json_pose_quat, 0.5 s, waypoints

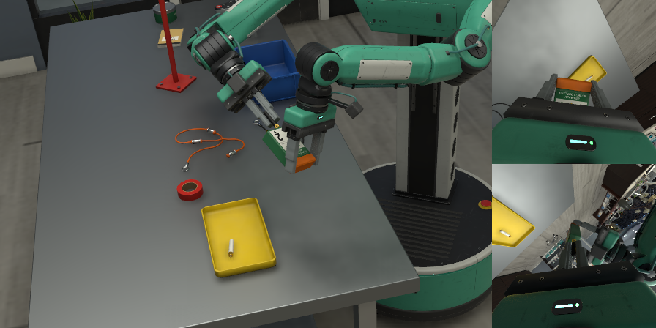R 729 -158 234, 43 77 -46, -49 63 60, 9. L 798 -65 187, 26 -13 -96, 90 -33 29, 65. Camera 1951 413 1077, -72 -38 -58, -40 91 -11
{"right": {"position": [0.729, -0.158, 0.234], "rotation": [0.322, -0.137, 0.844, 0.406], "gripper": 0.009}, "left": {"position": [0.798, -0.065, 0.187], "rotation": [0.127, 0.812, 0.565, 0.072], "gripper": 0.065}}

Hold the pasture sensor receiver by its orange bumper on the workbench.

{"right": {"position": [0.729, -0.159, 0.235], "rotation": [0.323, -0.136, 0.845, 0.404], "gripper": 0.024}, "left": {"rotation": [0.127, 0.812, 0.565, 0.071], "gripper": 0.055}}
